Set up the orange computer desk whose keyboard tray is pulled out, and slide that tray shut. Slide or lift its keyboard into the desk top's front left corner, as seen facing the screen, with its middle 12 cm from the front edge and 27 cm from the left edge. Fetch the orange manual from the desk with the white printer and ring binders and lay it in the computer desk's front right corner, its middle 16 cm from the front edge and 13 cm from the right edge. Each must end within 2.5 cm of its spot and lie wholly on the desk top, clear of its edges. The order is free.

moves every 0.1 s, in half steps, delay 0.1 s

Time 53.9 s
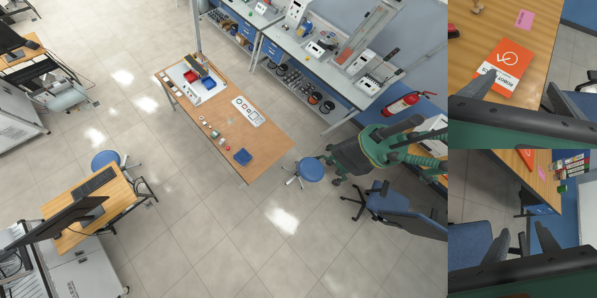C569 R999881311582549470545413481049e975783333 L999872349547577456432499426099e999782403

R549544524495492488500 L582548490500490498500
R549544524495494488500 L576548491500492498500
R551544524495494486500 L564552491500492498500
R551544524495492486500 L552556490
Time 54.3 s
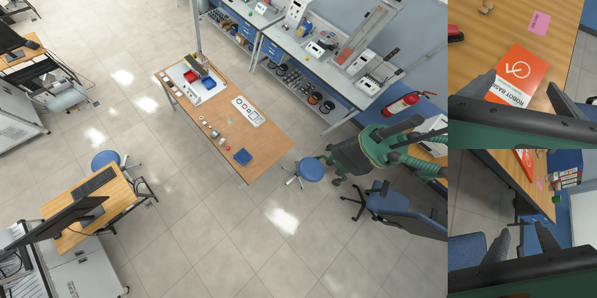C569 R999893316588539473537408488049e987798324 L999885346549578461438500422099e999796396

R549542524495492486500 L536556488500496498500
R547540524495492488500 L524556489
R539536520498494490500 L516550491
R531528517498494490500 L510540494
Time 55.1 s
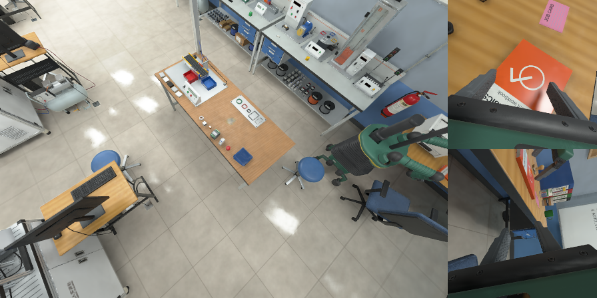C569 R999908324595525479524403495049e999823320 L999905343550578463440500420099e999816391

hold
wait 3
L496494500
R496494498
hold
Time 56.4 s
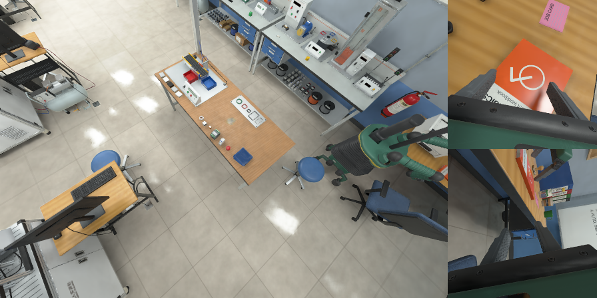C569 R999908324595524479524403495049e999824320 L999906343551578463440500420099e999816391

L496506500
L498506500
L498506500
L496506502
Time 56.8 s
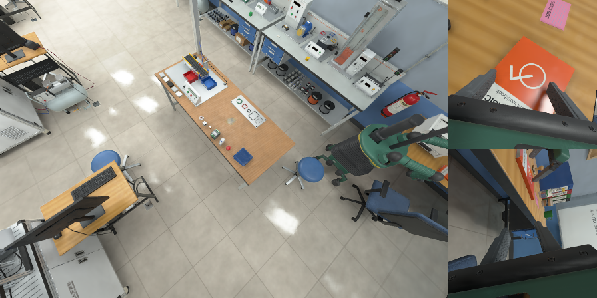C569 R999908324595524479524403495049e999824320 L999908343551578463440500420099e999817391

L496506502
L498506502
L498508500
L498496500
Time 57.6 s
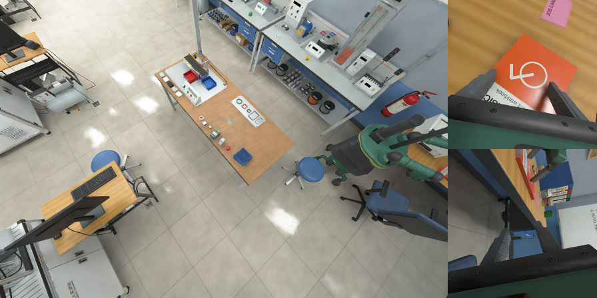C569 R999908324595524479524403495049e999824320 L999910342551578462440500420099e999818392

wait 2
L496498500
L496500500
L488504497500498500500
L478508491500496500500
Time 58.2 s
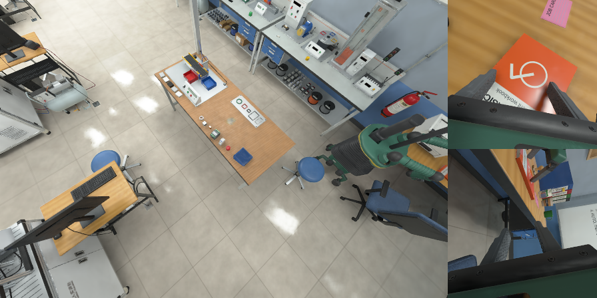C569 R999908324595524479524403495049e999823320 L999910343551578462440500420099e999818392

L461508482500492502500
L449508474500490502500
L441510471500488502500
L439510471500486502500
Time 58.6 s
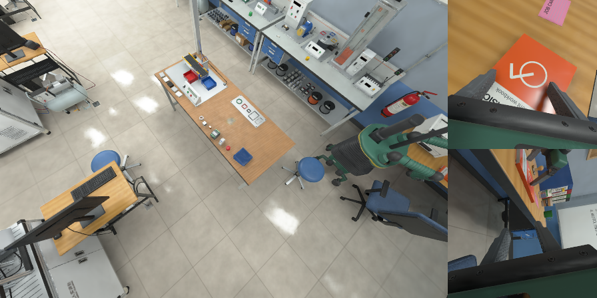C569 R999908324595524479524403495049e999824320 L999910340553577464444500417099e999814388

L439510471502486504500
L439510469502486504500
L439510469500486504500
L437510471500488504500
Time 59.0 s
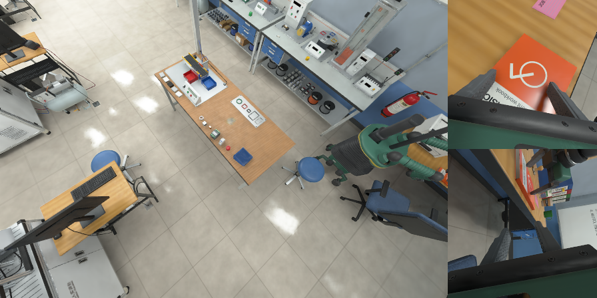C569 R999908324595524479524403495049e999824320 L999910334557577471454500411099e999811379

L439510473502488504500
L443510475500488504500e425528443
L455510480500490502500e438530455
L469510485500494502500
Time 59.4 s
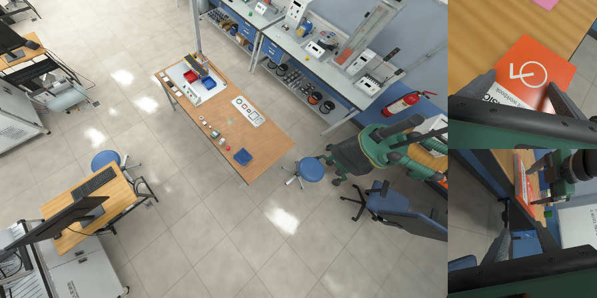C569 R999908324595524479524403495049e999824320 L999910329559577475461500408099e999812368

L482510491
hold
L494510498500500504500
hold
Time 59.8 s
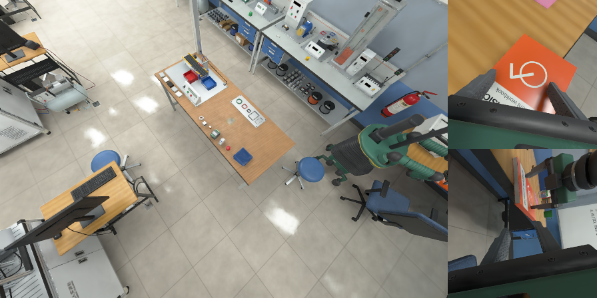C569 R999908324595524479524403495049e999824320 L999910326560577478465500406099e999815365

hold
L494504498
L494496500
R502498502 L496482502500502502500
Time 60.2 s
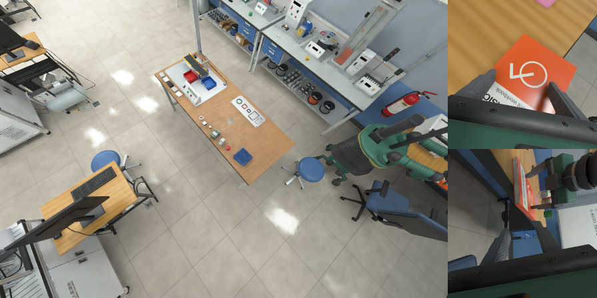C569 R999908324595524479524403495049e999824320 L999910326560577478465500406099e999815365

L494462504500504500500
R502498504 L486442511500510500500
R502498504 L475430515500516500500
R502498504 L463424522500526502500
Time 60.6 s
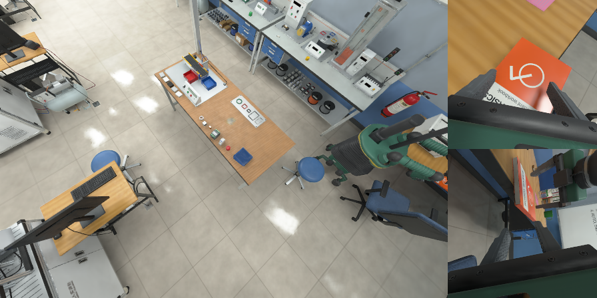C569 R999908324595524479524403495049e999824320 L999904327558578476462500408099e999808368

R502500504 L453420524500534502500
R504500506 L445414527498538500500
R506500506 L441412529498540500500
R508500506 L437414531500536500500
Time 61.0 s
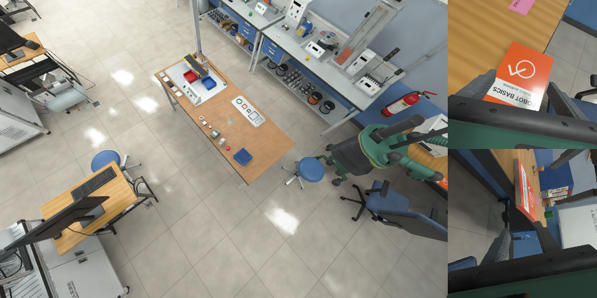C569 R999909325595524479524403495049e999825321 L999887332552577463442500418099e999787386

R512504507 L435418533500530500500
R517506511 L434420535500522500500
R521506513 L434422537500516500500
R523508513 L434424539498510500500
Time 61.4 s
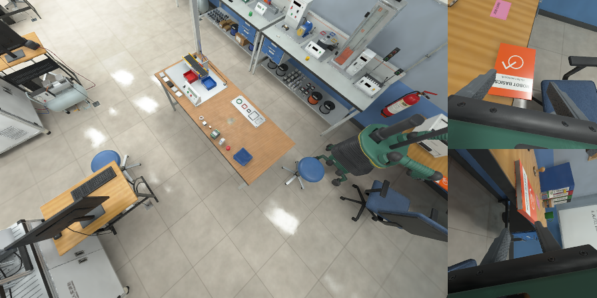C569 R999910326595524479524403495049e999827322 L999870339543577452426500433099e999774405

R525508515 L434424541498506500500
R525508515 L434426541500504502500
R523508515 L438428541500504502500
R521506513 L446436536500504500500
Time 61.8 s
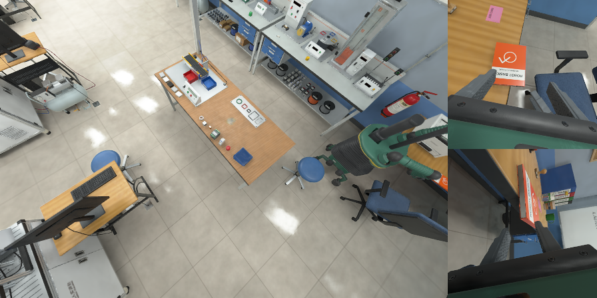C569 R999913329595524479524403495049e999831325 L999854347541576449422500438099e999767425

R517506511 L453446530
R510504508 L467460522500502500500e474500539
R504500504 L479474513e479500517
R502498500 L488486505
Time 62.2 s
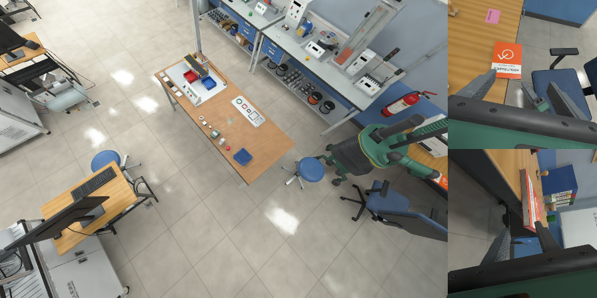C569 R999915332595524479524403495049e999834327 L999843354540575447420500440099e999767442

hold
hold
hold
hold
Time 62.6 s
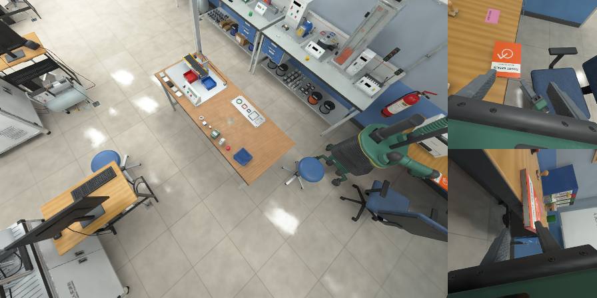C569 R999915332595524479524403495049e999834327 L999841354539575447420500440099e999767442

hold
L496498500
hold
hold
L496496500
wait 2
R506496500
R516496497
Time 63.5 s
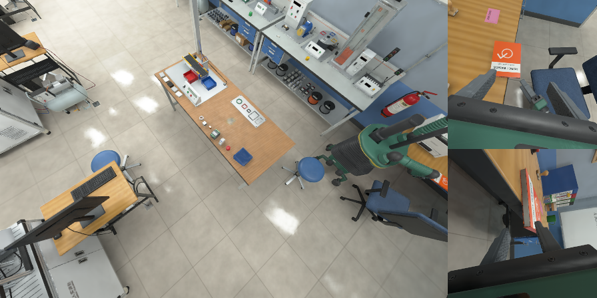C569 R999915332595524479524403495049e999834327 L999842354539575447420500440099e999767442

R528496495
R538496492
R546496490
R546496490
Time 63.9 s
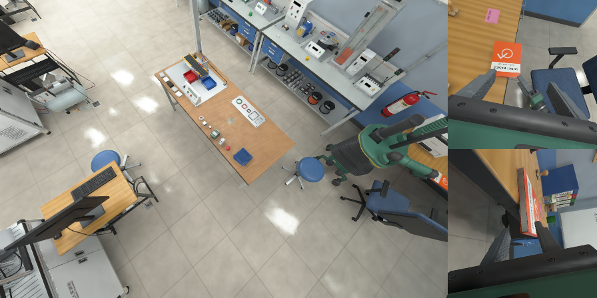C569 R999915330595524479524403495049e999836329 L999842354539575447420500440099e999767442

R546496490
R544494490502500500491
R538490492
R528488493500500500480
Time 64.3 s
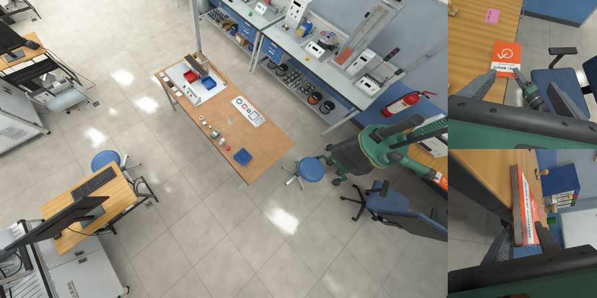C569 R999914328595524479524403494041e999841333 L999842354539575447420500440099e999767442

R516480495
R506472500500500500472
R500474500 L496496500
R496486502
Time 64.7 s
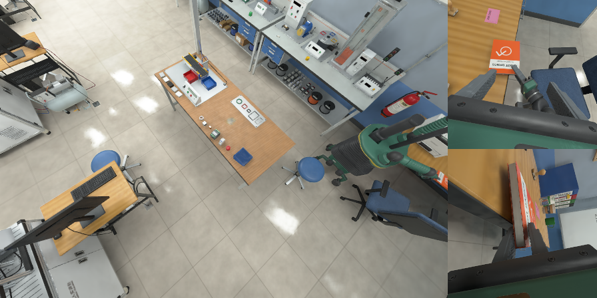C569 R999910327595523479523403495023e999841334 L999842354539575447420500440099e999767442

hold
R496498500
R494492498
R492484496
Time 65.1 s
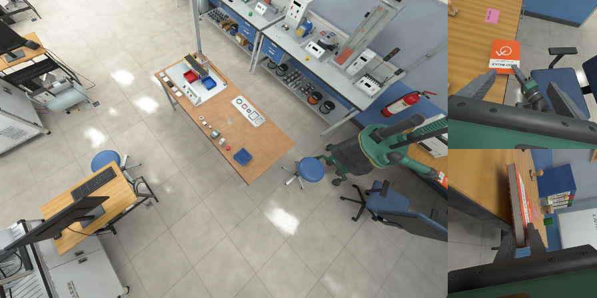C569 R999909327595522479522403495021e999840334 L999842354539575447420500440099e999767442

R488470493
R483460489
R477448483
R471442479
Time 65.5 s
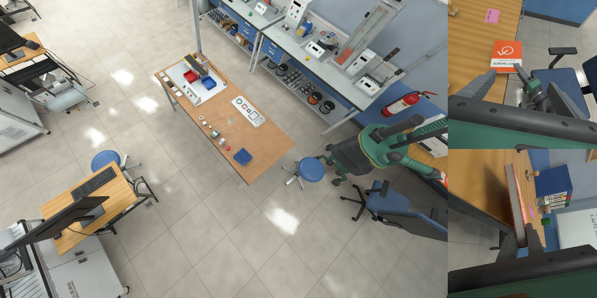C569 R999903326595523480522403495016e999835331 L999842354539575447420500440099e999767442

R463434472
R448438466500502502500
R434446457500502504500
R424452449500502504500e445436474
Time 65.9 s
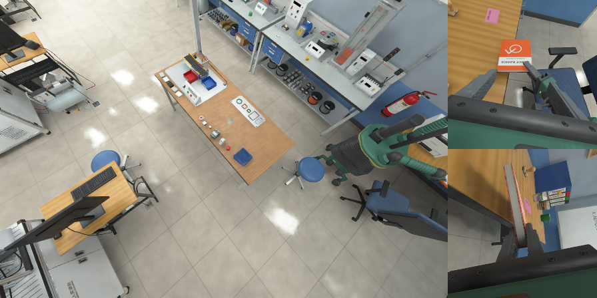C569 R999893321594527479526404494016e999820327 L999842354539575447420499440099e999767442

R415458446502504502500e441440477
R411462444502504504500
R409464442500504504500
R409462444500504504500
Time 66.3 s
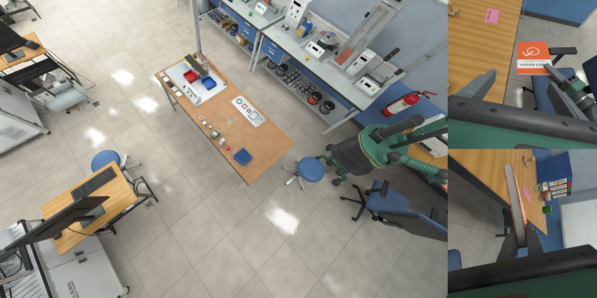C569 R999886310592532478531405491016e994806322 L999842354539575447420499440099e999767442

R410462448500504504500
R408462450502504506500
R406460458502504508500
R402458468502506510500
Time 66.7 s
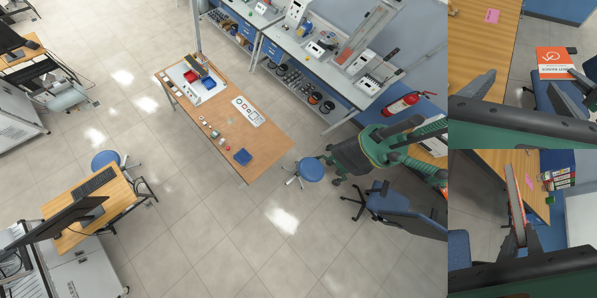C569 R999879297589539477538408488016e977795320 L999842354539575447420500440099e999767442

R401456480503508512500
R399454487503508514500
R399454491503508514500
R402456492505508514500
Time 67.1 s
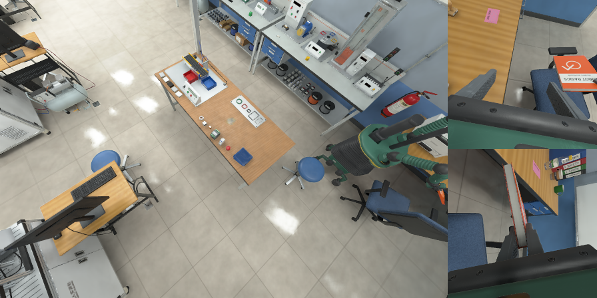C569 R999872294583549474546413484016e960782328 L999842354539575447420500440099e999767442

R412462494503506512500
R428468493502504510500
R450474494500504506500
R470480495500504502500
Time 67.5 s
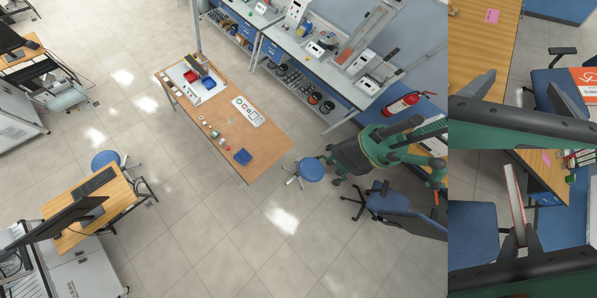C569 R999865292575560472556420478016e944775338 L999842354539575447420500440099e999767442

R486486501
hold
hold
hold
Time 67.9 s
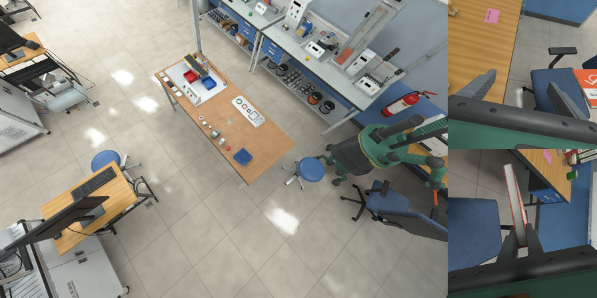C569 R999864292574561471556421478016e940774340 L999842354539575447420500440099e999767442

hold
hold
R500494502
hold
R500494502
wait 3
B496499500
B488497501
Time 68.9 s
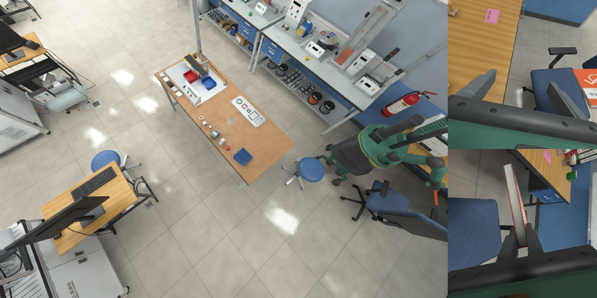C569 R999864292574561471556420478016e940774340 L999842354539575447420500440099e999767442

B479495503
B470493504
B463492504
B456490504
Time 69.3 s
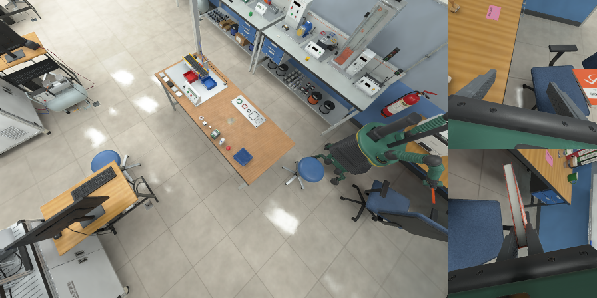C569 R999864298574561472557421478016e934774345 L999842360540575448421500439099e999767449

B450488505
B445487506
B441487507
B437486507
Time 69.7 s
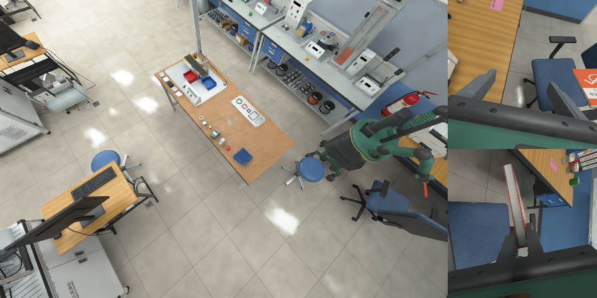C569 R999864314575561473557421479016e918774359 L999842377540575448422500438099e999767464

R498494502 B435485507
B434484507
B434484507
B435485507
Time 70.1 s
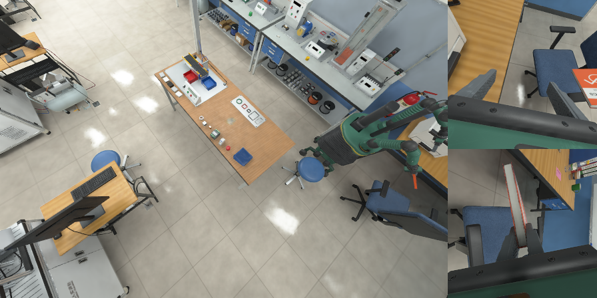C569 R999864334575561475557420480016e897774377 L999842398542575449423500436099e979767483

B438486507
B441486507
B446487506
B452489505
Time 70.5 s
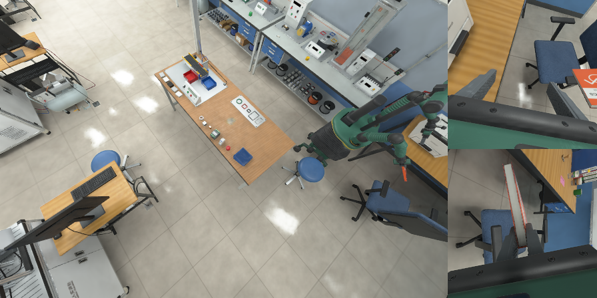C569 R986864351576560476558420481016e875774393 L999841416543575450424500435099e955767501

B458491504
B464492504
B472493503
B481495502
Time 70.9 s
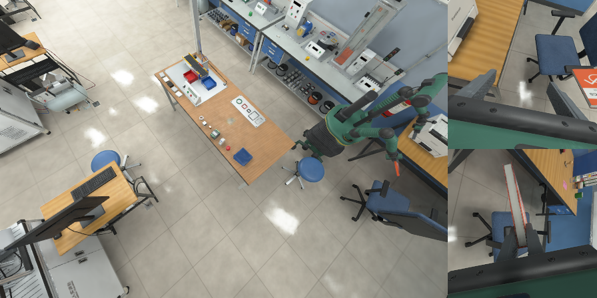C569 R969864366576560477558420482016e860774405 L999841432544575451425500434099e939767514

B489498501
hold
B498500500
B495500501
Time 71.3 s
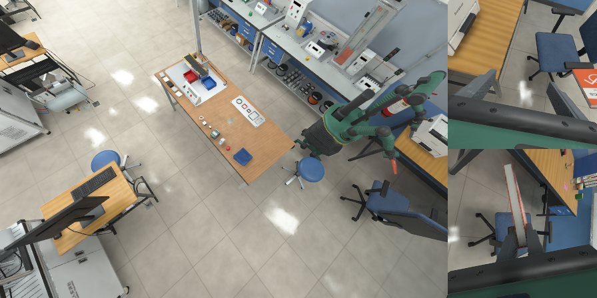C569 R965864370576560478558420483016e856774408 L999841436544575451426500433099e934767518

B490499501
R494492506498500496500 B486499500
R494492504 B483499500
B479500501
